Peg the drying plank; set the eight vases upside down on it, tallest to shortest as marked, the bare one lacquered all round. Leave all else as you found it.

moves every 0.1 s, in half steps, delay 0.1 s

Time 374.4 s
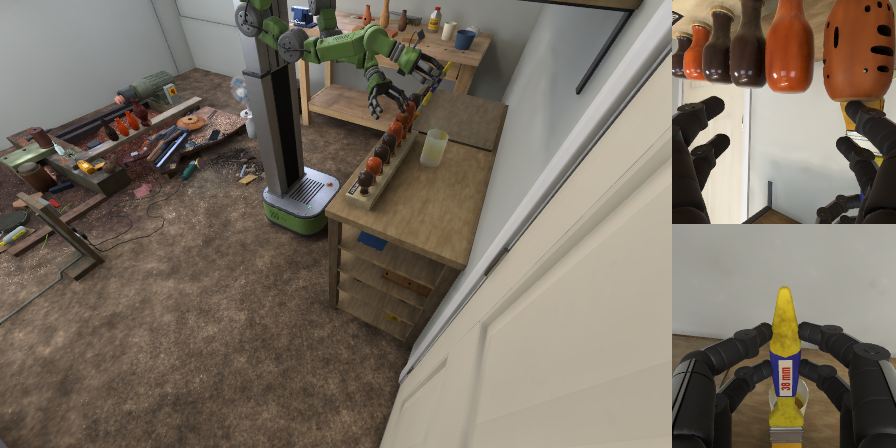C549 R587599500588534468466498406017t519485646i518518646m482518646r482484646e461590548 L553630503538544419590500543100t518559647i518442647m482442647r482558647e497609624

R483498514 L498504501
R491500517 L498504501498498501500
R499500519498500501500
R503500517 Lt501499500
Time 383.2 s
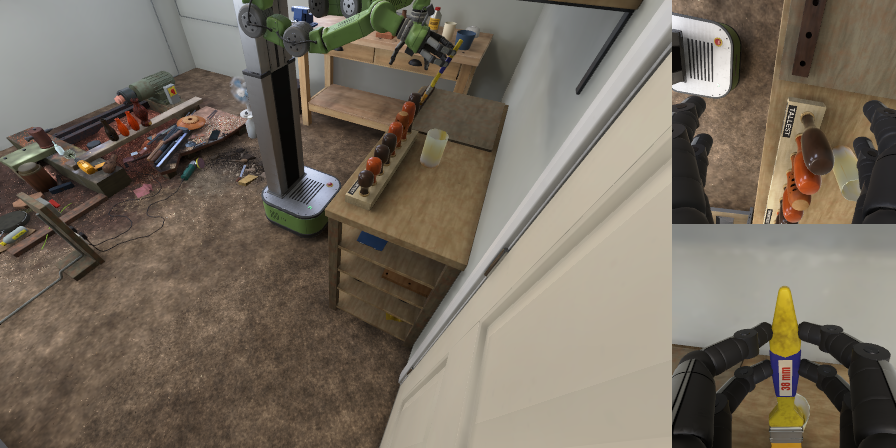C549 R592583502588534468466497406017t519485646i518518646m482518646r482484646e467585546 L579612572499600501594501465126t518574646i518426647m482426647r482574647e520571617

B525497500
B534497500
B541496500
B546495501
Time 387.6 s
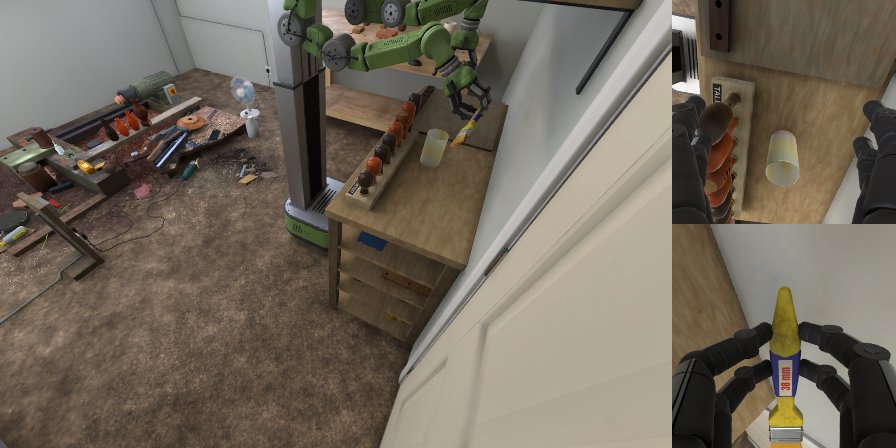C549 R611610460565568465549428451017t519485646i518518646m482518646r482484646e503586515 L618612544499600501594501466126t518574646i518426647m482426647r482574647e560571588

R480522488482478521500
R480524488483476523500
R480524488483476523500
R480524488483476523500
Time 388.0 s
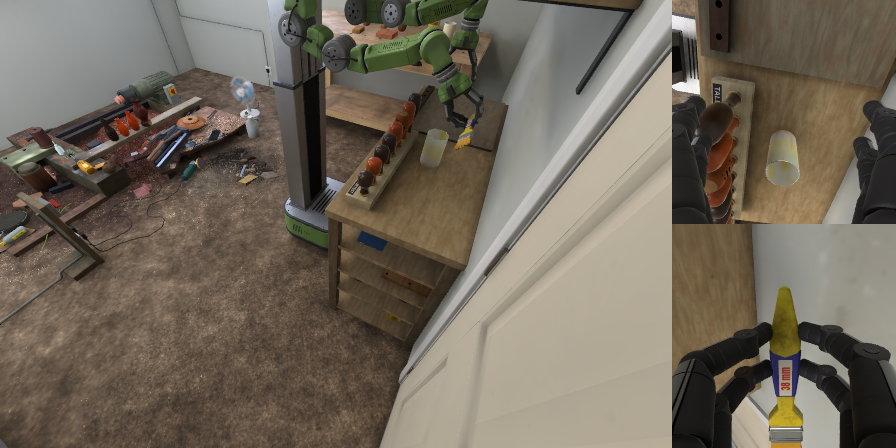C549 R607616457559574467568433472017t519485646i518518646m482518646r482484646e503586514 L618612544499600501594501466126t518574646i518426647m482426647r482574647e560571588

R478524489485476522500
R478522489485474522500
R479524487485474522500
R479524487487474521500
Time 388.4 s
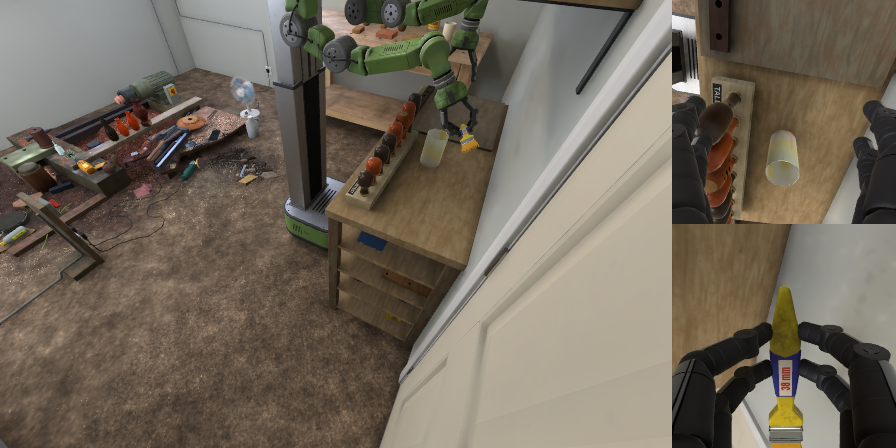C549 R602622455552579468582444494017t519485646i518518646m482518646r482484646e504586513 L618612544499600501594501466126t518574646i518426647m482426647r482574647e560571588

R478524489488474520500
R480522488488472520500
R480524488488472520500
R480524488488472520500
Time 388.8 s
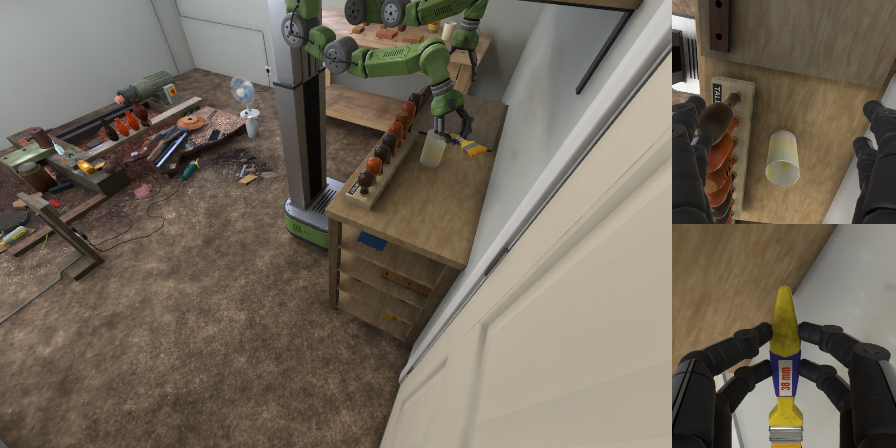C549 R598628452545584471589458517017t519485646i518518646m482518646r482484646e505587511 L618612544499600501594501466126t518574646i518426647m482426647r482574647e560571588

R478522489488470520500
R478524489490470519500
R479524487492470518500
R479522487492470518500
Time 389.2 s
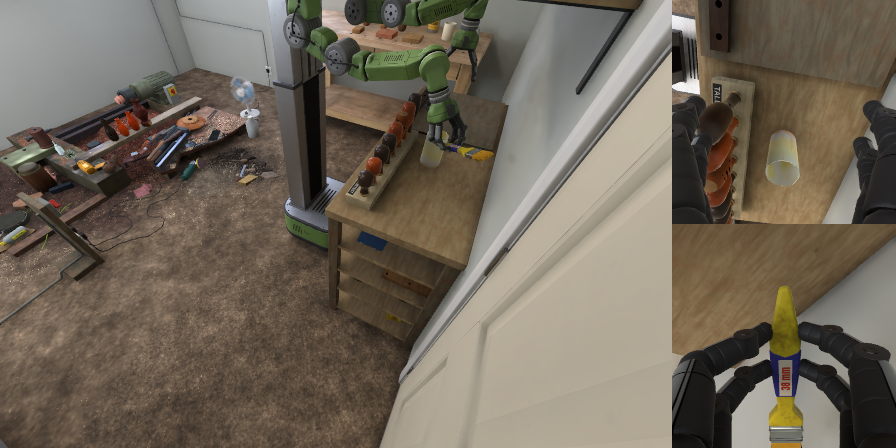C549 R593634449539588473588474540017t519485646i518518646m482518646r482484646e505587509 L618612544499600501594501466126t518574646i518426647m482426647r482574647e560571588

R480524488492470518500
R480524488492470518500
R480524488494470517500
R478524489495468516500
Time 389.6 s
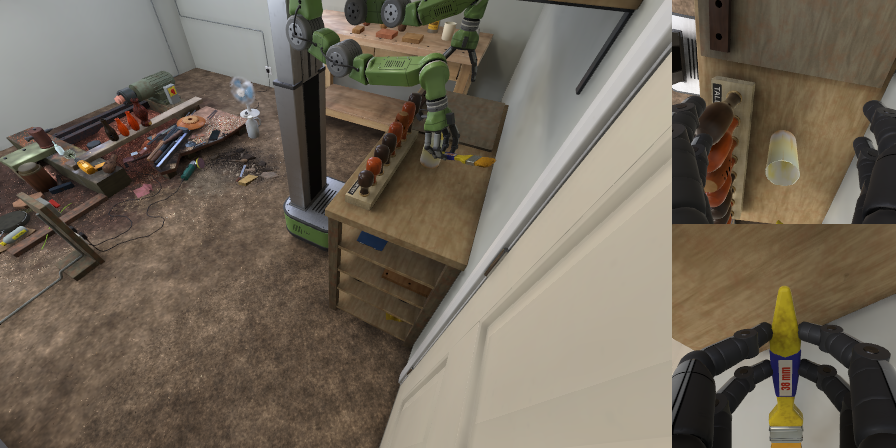C549 R589639446532592476579489561017t519485646i518518646m482518646r482484646e507588507 L618612544499600501594501466126t518574646i518426647m482426647r482574647e560571588

R478524489495468516500
R479522487495468516500
R480524488495468516500
R480524488497468515500
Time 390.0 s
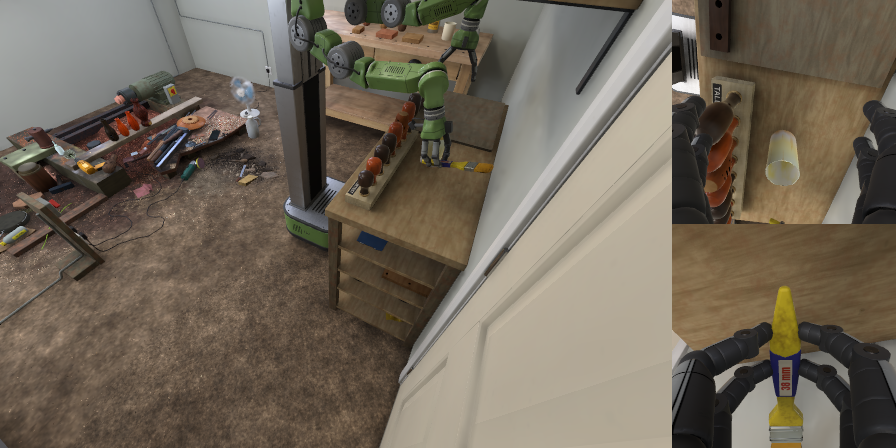C549 R584645443525595480562500578017t519485646i518518646m482518646r482484646e508588504 L618612544499600501594501466126t518574646i518426647m482426647r482574647e560571588

R479524487497466515500
R479524487499466514500
R480524488499466514500
R478524489501466513500
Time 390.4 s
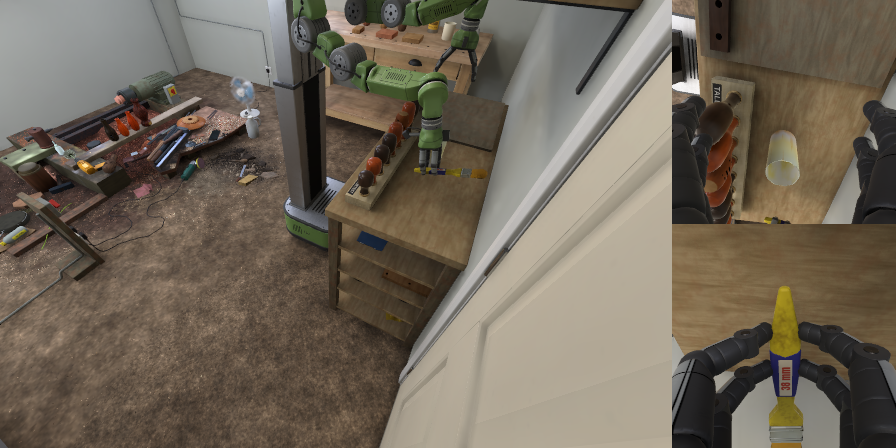C549 R580651440519597485539507592017t519485646i518518646m482518646r482484646e510588500 L618612544499600501594501466126t518574646i518426647m482426647r482574647e560571588

R478524489501466513500
R480524488500466512500
R480524488501466511500
R480522488503466510500
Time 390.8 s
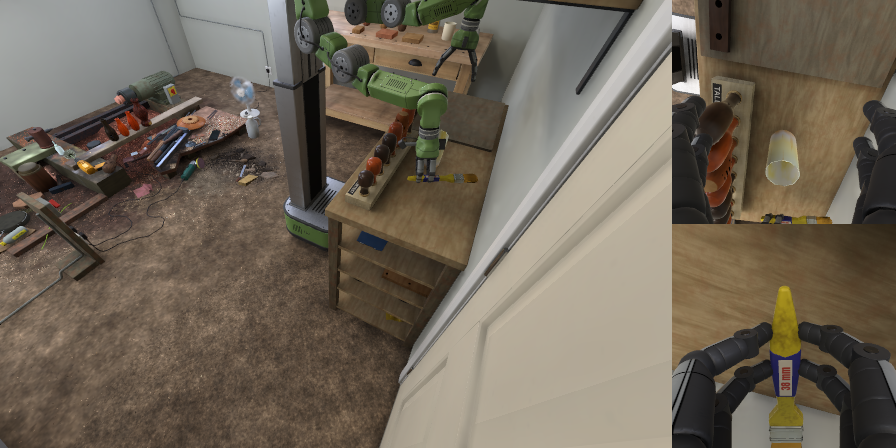C549 R575657437512599489513509599017t519485646i518518646m482518646r482484646e511589497 L618612544499600501594501466126t518574646i518426647m482426647r482574647e560571588

R480524488503466510500
R480524488503466510500t499528485i501459475m501457472r501541473
R478524489503466510500
R480522488505464509500
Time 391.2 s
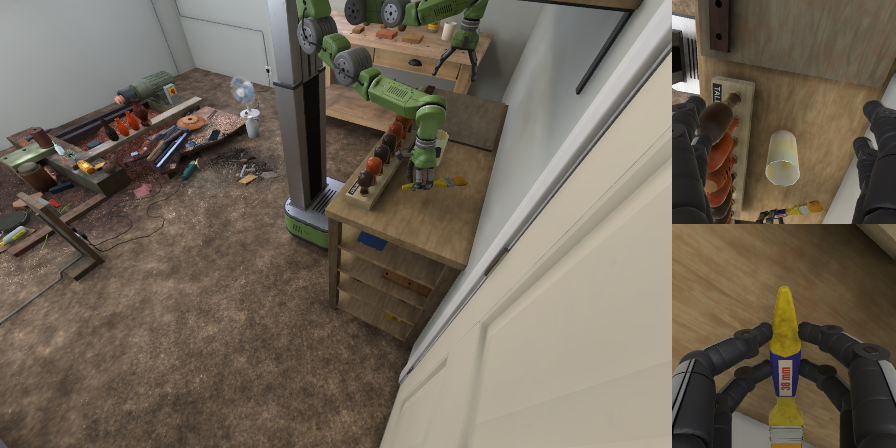C549 R571663434506600494486506599017t519485646i518518646m482518646r482484646e513589492 L618612544499600501594501466126t518574646i518426647m482426647r482574647e560571588

R480524488505464509500
R480520488504468507500
R482518492506474506500
R488512495505480504500
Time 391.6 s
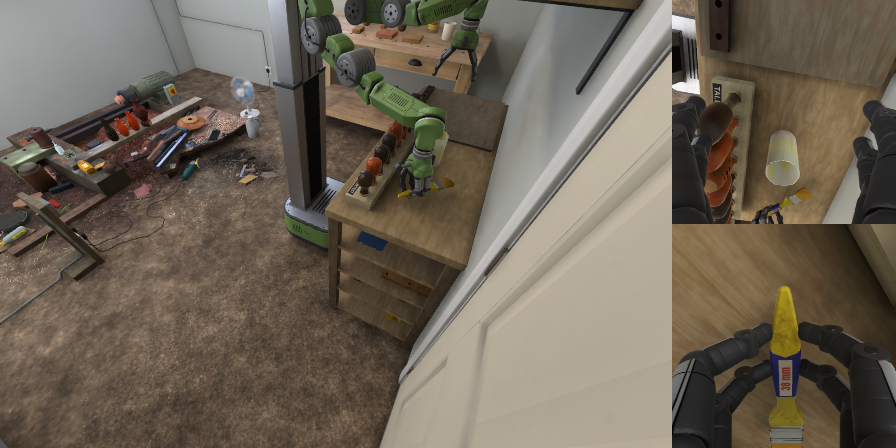C549 R567669431501600499461501592017t518485646i518518646m482518646r482484646e515588488 L618612544499600501594501466126t518574646i518426647m482426647r482574647e560571588

R492508498501486502500
R496502500500494500500
hold
R498496501500500500500
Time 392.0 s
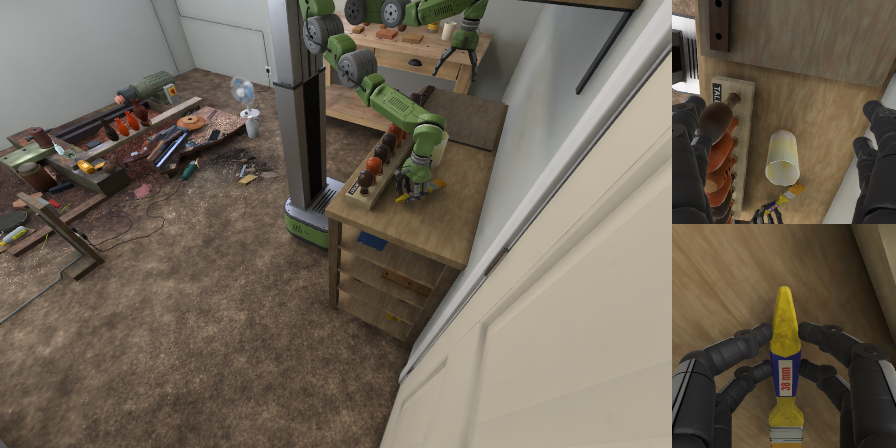C549 R565671430498600502451498587017t518485646i518518646m482518646r482484646e516588485 L618612543499600501594501466126t518574646i518426647m482426647r482574647e560571588

hold
hold
R501508502
R503516501
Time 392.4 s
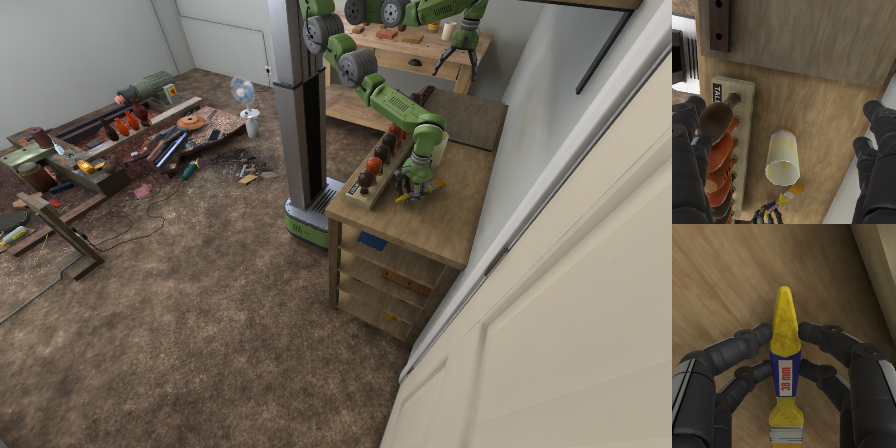C549 R565671430498600502451498587017t518485646i518518646m482518646r482484646e516587485 L618612544499600501594501466126t518574646i518426647m482426647r482574647e560571588

R501518502502500499500
R503518501
R501518502
R499514503t500522490i501467483m501465481r501533482
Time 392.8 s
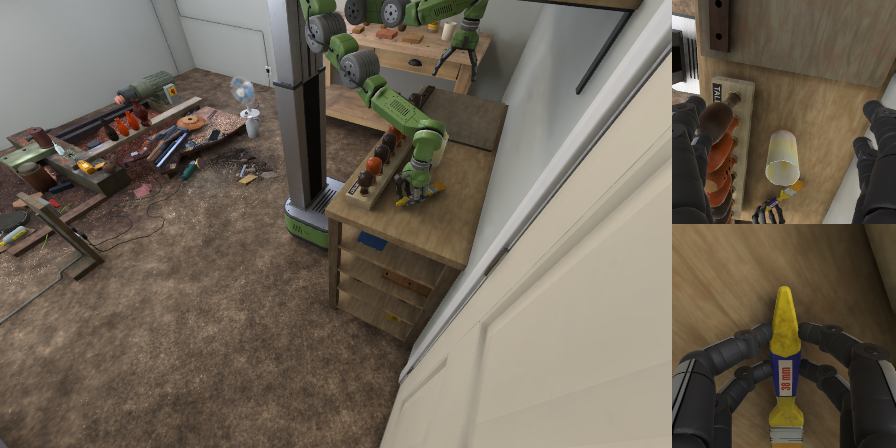C549 R566676430498600503451497587017t518485646i518518646m482518646r482484646e518587483 L618612544499600501594501466126t518574646i518426647m482426647r482574647e560571588

R499512503t500508497i500488496m500487495r500512495
R497512504t500499500i500500501m500500501r500500501
Rt500499500i500501500m500501500r500499500
Rt500499500i500501500m500501500r500499500
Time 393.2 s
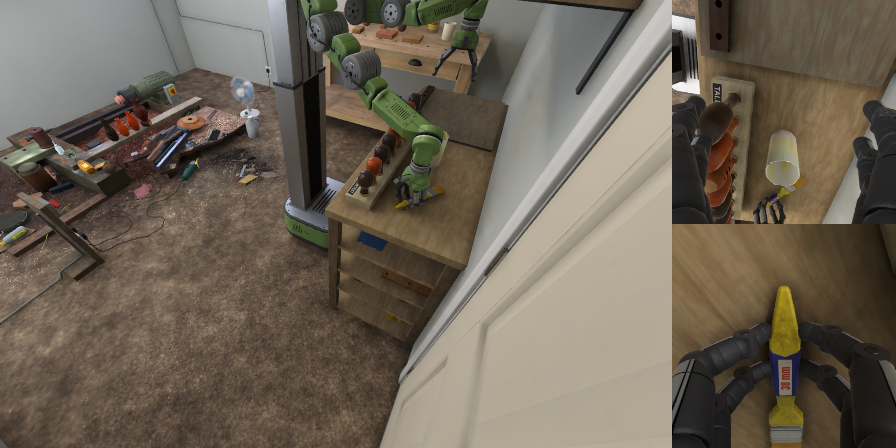C549 R566679430499600503451497587020t519483646i518519646m482519646r482482646e519588482 L618612544499600501594501466126t518574646i518426647m482426647r482574647e560571588

Rt500499499i500501499m500501499r500499499
R498498501t500494499i500505499m500505499r500495499
Rt500486500i500512500m500512500r500487500
R499498503t500488501i500510501m500510501r500489501
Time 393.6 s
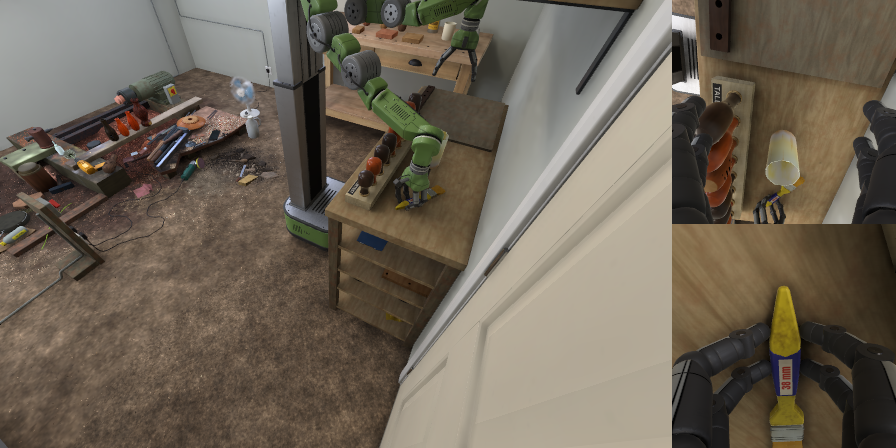C549 R566679430499600503451497587025t519480646i518521646m482522646r482480646e519588482 L618612544499600501594501466126t518574646i518426647m482426647r482574647e560571588

Rt500493501m500506501
Ri500502500m500501500
R497498504r500497500
hold
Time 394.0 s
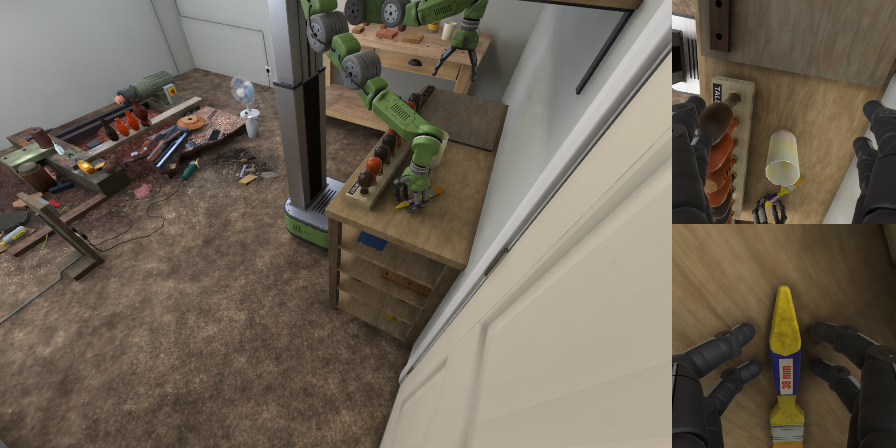C549 R566679430499600503451497587046t519469647i518531647m482531647r482471646e519588482 L618612544499600501594501466126t518574646i518426647m482426647r482574647e560571588

R499498503r500497500
hold
Rr500498501
hold
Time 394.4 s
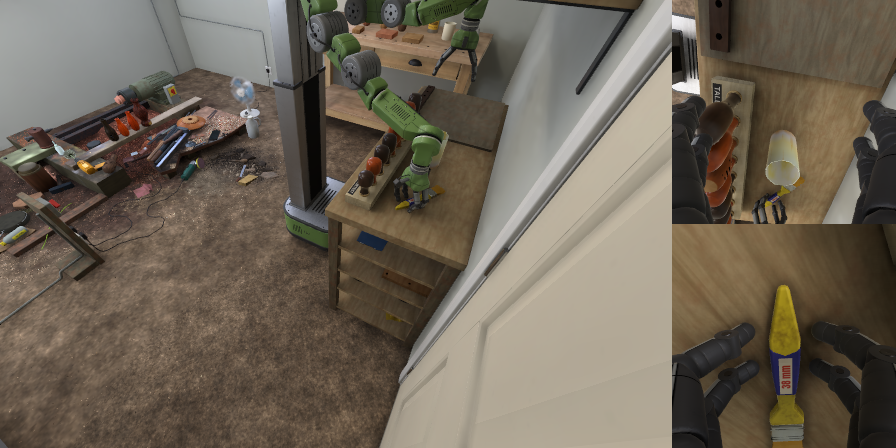C549 R566679430499600503451497587046t519469647i518531647m482531646r482469646e519588482 L618612544499600501594501466126t518574646i518426647m482426647r482574647e560571588

R497490504
R497474504
R497456502t500494500i500506500m500506500r500495500
R497440502t500489500i500511500m500512500r500490499
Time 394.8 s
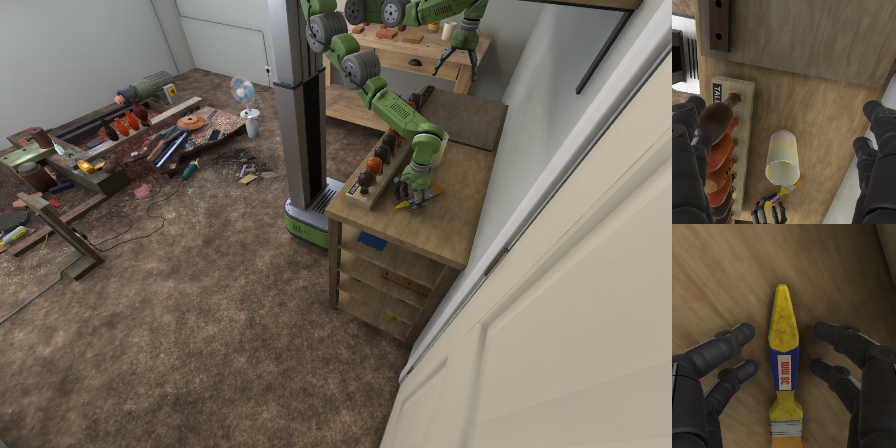C549 R566677430499600502451497587046t519469647i518531647m482531646r482467647e518588483 L618612544499600501594501466126t518574646i518426647m482426647r482574647e560571588

R498424501t500484500i500516500m500516500r500485499
R499410503t500483500i500518500m500518500r500483500
R499400503t500483500i500519500m500519500r500482500
R499396503t500484500i500518500m500519500r500482500
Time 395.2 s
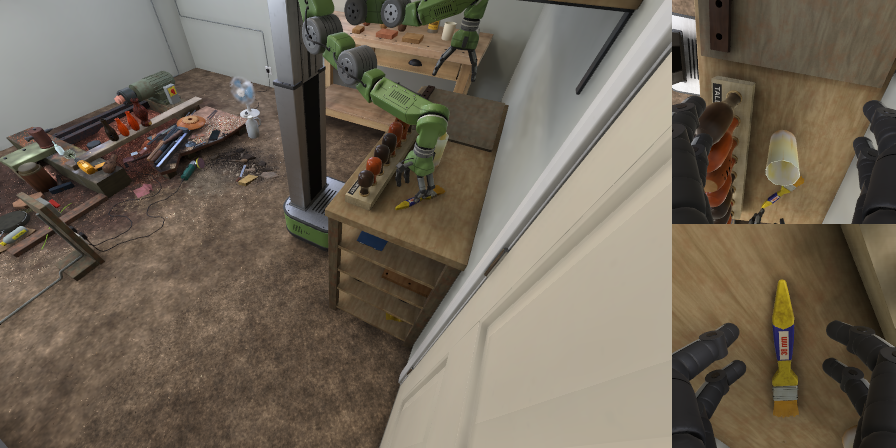C549 R566661430499600502451498587078t519452647i518546647m482546647r482453647e516585486 L618612544499600501594501466126t518574646i518426647m482426647r482574647e560571588

R499392503t500481500i500518500m500518500r500482500
R501392502t500485500i500516500m500516500r500484500
R499398503
R499408503t500496500
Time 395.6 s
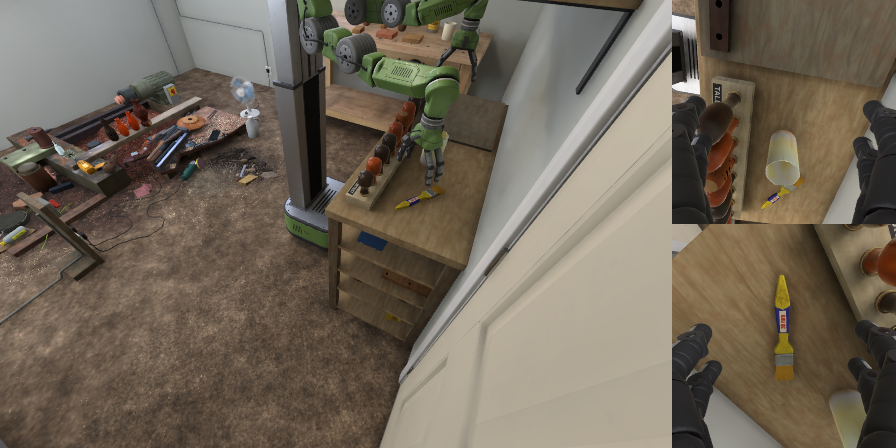C549 R566638430499600502451498587125t519429647i518570647m482570647r482430647e515577487 L618612544499600501594501466126t518574646i518426647m482426647r482574647e560571588

R499424503t500499500
R501446502
R499468503
hold
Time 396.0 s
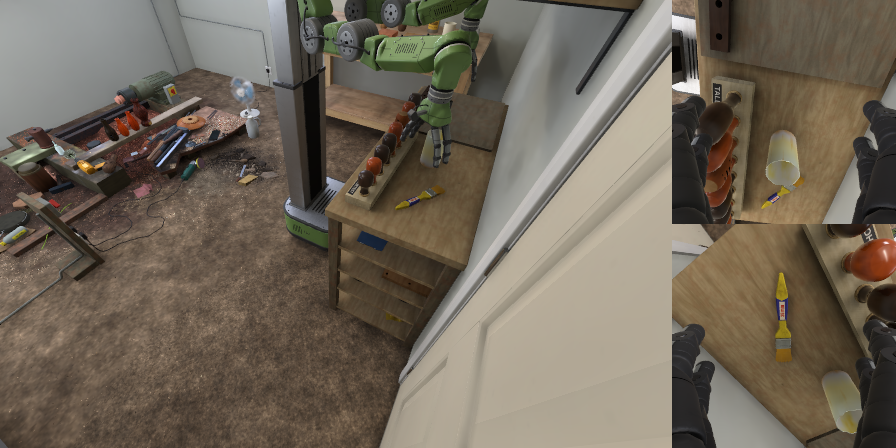C549 R566622430499600502451498587126t519426647i518574647m482574647r482426647e515568486 L618612544499600501594501466126t518574646i518426647m482426647r482574647e560571588

R498496501
hold
hold
hold
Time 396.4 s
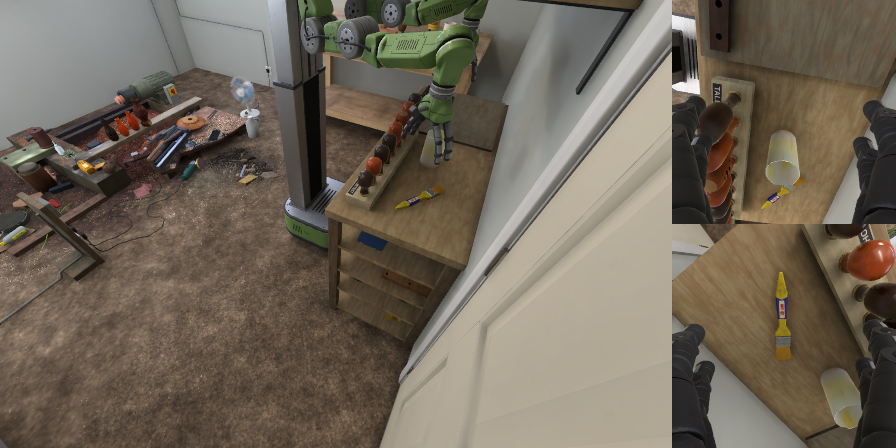C549 R566620430499600502451497587126t519426647i518574647m482574647r482426647e516567486 L618612544499600501594501466126t518574646i518426647m482426647r482574647e560571588

hold
hold
hold
hold
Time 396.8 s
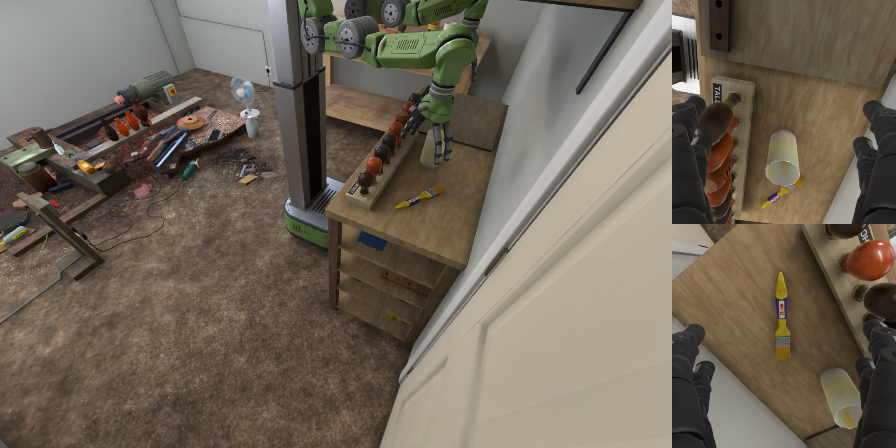C549 R566620430499600503451497587126t519426647i518574647m482574647r482426647e516567486 L618612544499600501594501466126t518574646i518426647m482426647r482574647e560571588

hold
hold
hold
hold
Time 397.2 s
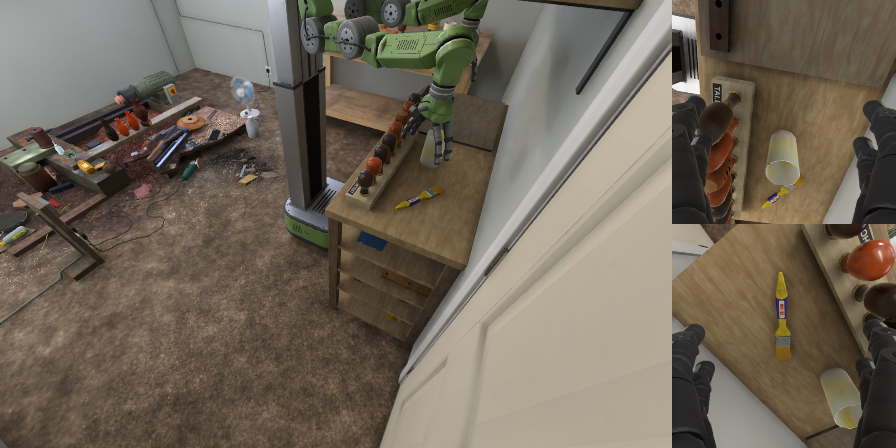C549 R566620430499600503451497587126t519426647i518574647m482574647r482426647e516567486 L618612544499600501594501466126t518574646i518426647m482426647r482574647e560571588

hold
hold
hold
hold
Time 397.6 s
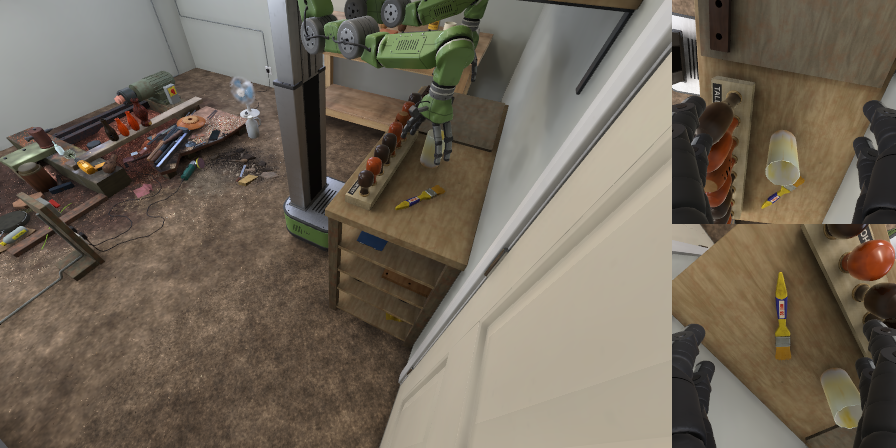C549 R566620430499600503451497587126t519426647i518574647m482574647r482426647e516567486 L618612544499600501594501466126t518574646i518426647m482426647r482574647e560571588

done
